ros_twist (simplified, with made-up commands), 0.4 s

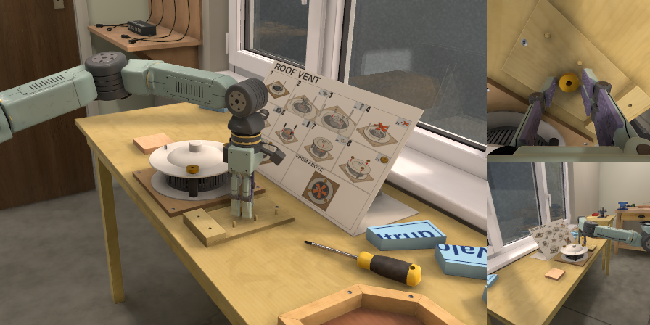R 766 -237 36, 0 0 -100, -78 -63 0, 39. Base. Camera 264 -1075 568, 47 79 -40, 86 -50 1

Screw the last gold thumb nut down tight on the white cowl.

twist: {linear: {x: 0.001, y: 0.000, z: -0.007}, angular: {x: 0.00, y: 0.00, z: 0.00}}
gripper: {position: 0.016}
cmd_vel: {linear: {x: 0.000, y: 0.000}, angular: {z: 0.000}}
